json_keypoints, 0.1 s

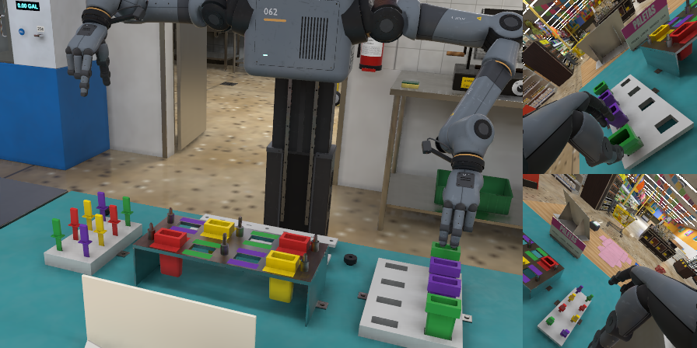R 462 -392 370, 0 0 -100, 100 0 0, 71, tips 17 -13 122, 29 105 124, 6 44 75, -13 40 67. L 458 412 127, 0 0 -100, -100 8 0, 45, tips 17 -16 124, 26 -78 125, 6 -77 125, -13 -40 66. Base. Camera 1538 260 622, -91 -22 -35, -25 97 4
{"right": {"points": [462.4, -391.8, 490.4, 417.0, -391.8, 370.4, 507.8, -391.8, 370.4], "thumb": [16.8, -13.0, 121.8], "index": [29.0, 104.9, 123.5], "middle": [5.6, 43.8, 75.2], "ring": [-13.1, 40.3, 66.6]}, "left": {"points": [457.7, 411.2, 246.9, 425.6, 414.3, 126.9, 490.2, 409.2, 126.9], "thumb": [16.7, -16.2, 123.8], "index": [26.4, -77.7, 124.6], "middle": [5.6, -77.3, 124.9], "ring": [-13.1, -39.9, 66.4]}, "base": [0.0, 0.0, 0.000]}

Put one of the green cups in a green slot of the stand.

{"right": {"points": [462.6, -392.3, 490.0, 417.2, -392.3, 370.0, 508.1, -392.2, 370.0], "thumb": [16.8, -12.7, 121.9], "index": [29.1, 105.0, 123.5], "middle": [5.6, 43.6, 75.7], "ring": [-13.0, 40.3, 66.4]}, "left": {"points": [458.2, 411.2, 244.2, 425.7, 414.4, 124.2, 490.5, 409.4, 124.1], "thumb": [16.6, -16.3, 123.9], "index": [26.8, -78.0, 124.6], "ring": [-13.3, -39.8, 66.5]}}
